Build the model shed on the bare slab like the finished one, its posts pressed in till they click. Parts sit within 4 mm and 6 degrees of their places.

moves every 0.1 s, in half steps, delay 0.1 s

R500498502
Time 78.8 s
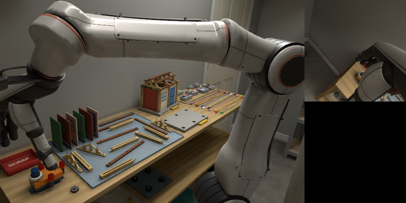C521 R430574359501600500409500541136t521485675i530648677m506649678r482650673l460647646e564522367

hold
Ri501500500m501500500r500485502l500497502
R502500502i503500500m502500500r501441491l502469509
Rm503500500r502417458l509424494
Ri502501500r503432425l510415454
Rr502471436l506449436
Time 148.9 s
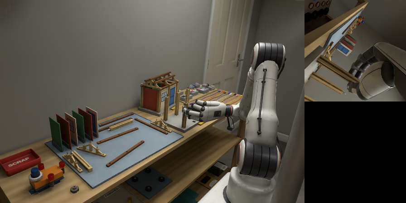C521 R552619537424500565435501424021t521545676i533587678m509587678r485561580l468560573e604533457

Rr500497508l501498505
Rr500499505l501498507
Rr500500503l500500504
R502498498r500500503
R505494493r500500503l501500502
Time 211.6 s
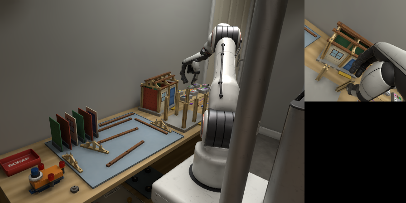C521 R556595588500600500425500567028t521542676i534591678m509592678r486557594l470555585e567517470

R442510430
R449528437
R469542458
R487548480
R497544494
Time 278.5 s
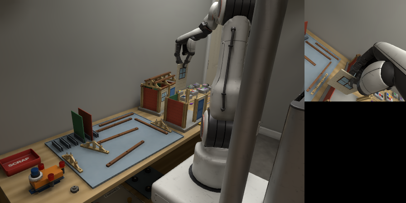C521 R548561545495600503425494566000t522557676i534576678m509576678r486560580l469559572e560494424

R556538523
R532536513
R511526504
R502516500
hold
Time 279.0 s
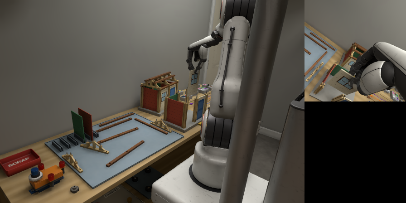C521 R559570549496600503425495566000t522557676i534576678m509576678r486560580l469559572e562495430

hold
hold
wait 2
R495500497
hold
hold
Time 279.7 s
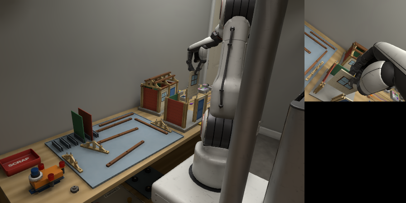C521 R559570549496600503425495566000t522557676i534576678m509576678r486560580l469559572e562495429

hold
R500506498498498500500
R500512500
R500516500498498498500
R498516498
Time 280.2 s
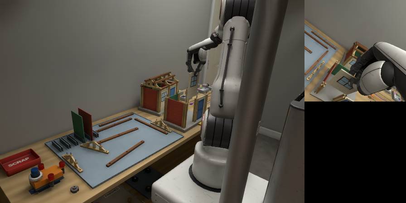C521 R559573549497600502424497565000t522557676i534576678m509576678r486560580l469559572e562495431

R498514498
R500512498
R500508498
R500504498
R500502498
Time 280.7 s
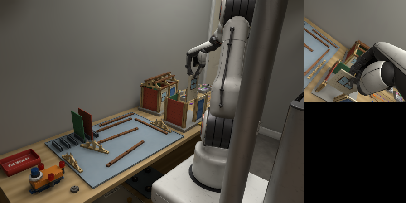C521 R558576549497600502424497565000t522557676i534576678m509576678r486560580l469559572e562495431

hold
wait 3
R499498496
R499502496
R499506496
R500510498
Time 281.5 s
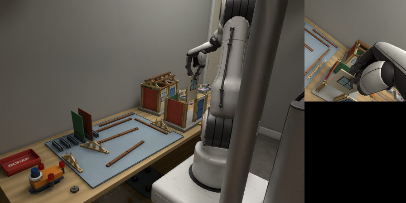C521 R558577548497600502424497565000t522557676i534576678m509576678r486560580l469559572e562495431

R500508498
R500504498
hold
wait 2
R498500500
R498506500
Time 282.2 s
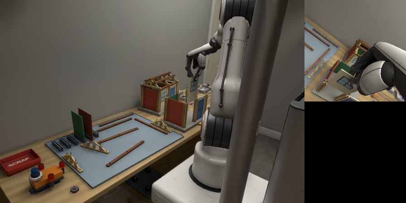C521 R558578548497600502424497565000t522557676i534576678m509576678r486560580l469559572e562495431

R500518498
R499530496
R500550498
R500568498
R500582498
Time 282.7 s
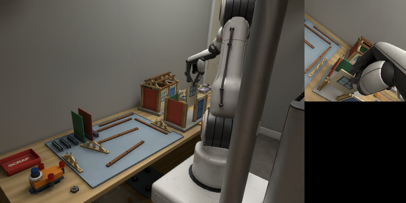C521 R558590548497600501424497565000t522557676i534576678m509576678r486560580l469559572e563496434

R500588498
R500586498500500500500
R500574498
R500554498
R500536498
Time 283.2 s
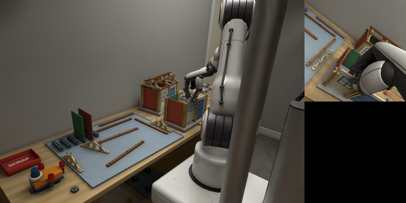C521 R558612549497600501424497565000t522557676i534576678m509576678r486560580l469559572e565499442

R500518498
R498506498
R498500498
hold
R500498498
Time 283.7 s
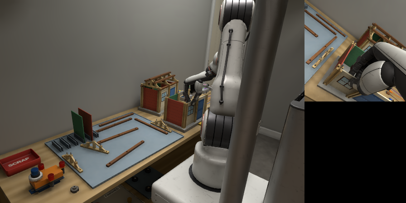C521 R558614549497600501424497565000t522557676i534576678m509576678r486560580l469559572e565499443

Rt502526490i497489496r499501499
Rt501519493i498492497m499491496
Rt500507498i499497499m500497499r500500499
Rt500499500i501500500m500501500r501499500
Rt500499500i500501500
Rt500498500i500502500m500502500
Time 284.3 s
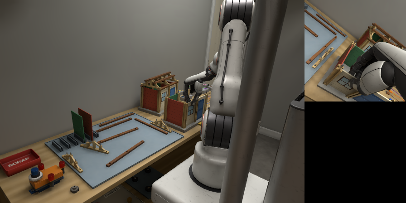C521 R558614549497600501424497565002t522555677i534578678m509578678r487560579l469559572e565499443

Rt500498500i500502500m500502500
Rt500495500i500505500m500506500r499500502l500499502
Rt500494500i500506500m500506500r499499505
Rl501497507
Rr500498509l501498504
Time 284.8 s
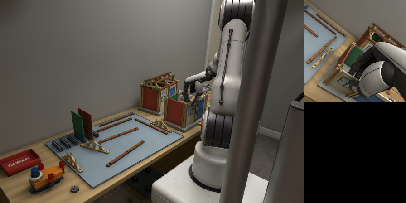C521 R558614549497600501424497565013t521549677i534584678m509584678r486559583l469558574e565499443

Rl502497505
R500496498r500499506l501498504
R500492498r500500503
R500482498r500500503l500500502
R497470496l500500502
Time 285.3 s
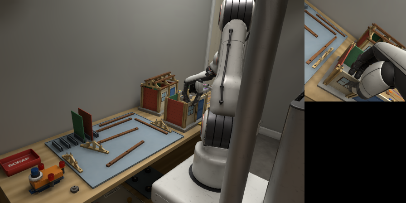C521 R558613549497600501424497565016t521548677i534585678m509585678r486557592l470554582e565499442

R485452492500498500500l500501502
R466440487500494500500
R438440478500486500500
R412450468500478498500l501500501
R393462463500472498500
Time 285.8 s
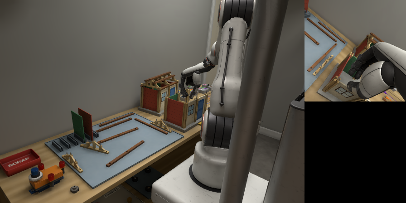C521 R548599545497600501420497559016t521548677i534585678m509585678r486557594l470555584e561496434

R382472458500466500500
R378480457500462500500
R375486455498458500500
R373490456498454500500
R373496456500452500500
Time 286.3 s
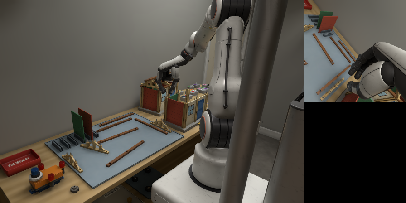C521 R512593534500600501403499524016t521548677i534585678m509585678r486557594l470555585e554496433

R373498456500450500500
R373500456500450500500
R373504456498450500500
R375506455498450500500
R373508456500450500500
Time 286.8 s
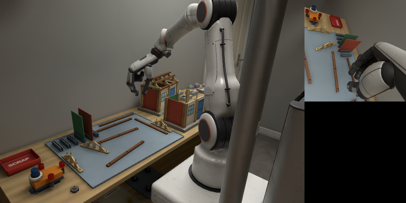C521 R481593524502600501402502482016t521548677i534585678m509585678r486557594l470555585e544499442

R373510456500452500500
R375512455498456500500
R375514455498458502500
R376516457500462502500
R378518457500466502500
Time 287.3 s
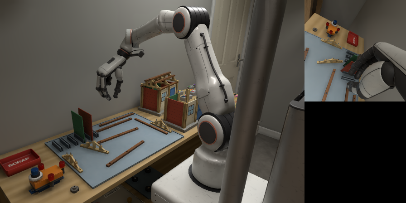C521 R446596513503600502418504443016t521548677i534585678m509585678r486557594l470555585e525510453

R388522459500472502500
R399524462500480502500
R414526469500490502500
R427528473
R453528485
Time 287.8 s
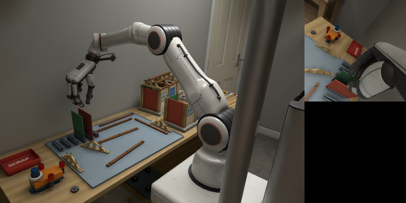C521 R418603503504600503431505428016t521548677i534585678m509585678r486557594l470555585e507525457

R477524494
R494514499
R500506500
hold
R504500499
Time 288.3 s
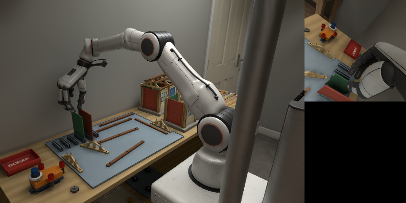C521 R412608502503600503431504428016t521548677i534585678m509585678r486557594l470555585e505527458

hold
hold
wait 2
R504498501
R506496501
hold
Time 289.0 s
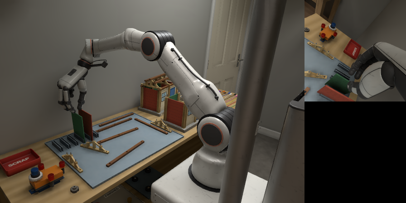C521 R413608502503600503431504428016t521548677i534585678m509585678r486557594l470555585e506526457

hold
R502500500
hold
R502502500
R500510498
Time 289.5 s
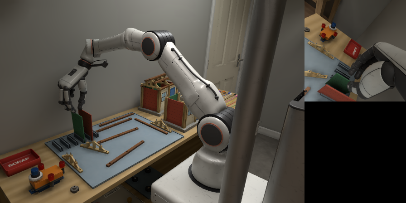C521 R413608502503600503431504428016t521548677i534585678m509585678r486557594l470555585e505526458

R500524498
R502542500
R504540499
R504526499
R502508500
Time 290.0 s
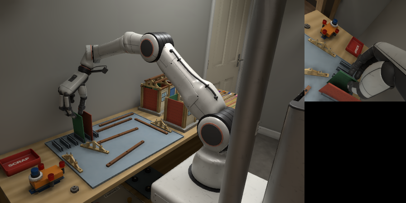C521 R413617502503600503431504428016t521548677i534585678m509585678r486557594l470555585e504528458

hold
hold
hold
Rt500505500i500495500m499494500
hold
Rt500505500i500494500m500494500
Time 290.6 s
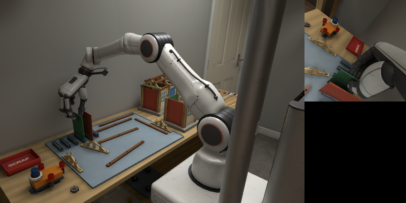C521 R413617502503600503431504428008t522552677i534581678m509580678r486557594l470555585e504528458

Rt500505500i500494500m500494500
Rt500505500i500494500m500494500
Rt500501500i500497500m500499500
Rt501510496i499496498m500496497r500500498l500501498
Rt502521492i497492496m499491494r500500496l500500496
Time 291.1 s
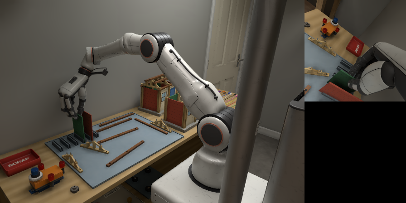C521 R413617502503600503431504428000t522555677i534576678m509576678r486557593l470556583e504528458

Rt503528489i497488495m499487493r500500496l501500496
Rt503526490i497488495r500500496l501501496
Rr500500496l501501496
Ri497488495r500500496
Rr500501496l500501497
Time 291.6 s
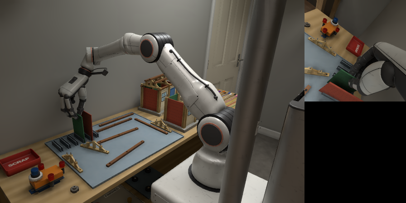C521 R413617502503600503431504428000t522556676i533576678m509576678r486557587l470556578e504528458

Rr500501496l500501497
hold
R502496500r499501496l500501497
R502494500
R502486500
